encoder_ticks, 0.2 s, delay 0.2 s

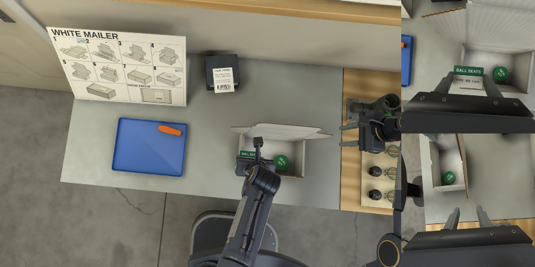R joints -5 43 -15 45 11 94 -94, 597 -220 178, -3 35 -94, 100 -1 -3, 40. L joints -57 33 -40 94 -6 50 24, 501 59 124, 30 0 -95, 1 -100 0, 68. Torso joints 413. Base. Camera 427 214 1078, 15 1 -99, 9 -100 0
1986,2538,1874,2558,2170,3123,974,40,1401,2424,1591,3123,1982,2614,2322,68,413,0,0,2048

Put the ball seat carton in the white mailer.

1986,2538,1874,2559,2170,3123,974,40,1380,2500,1600,3079,2024,2608,2351,65,413,0,0,2048
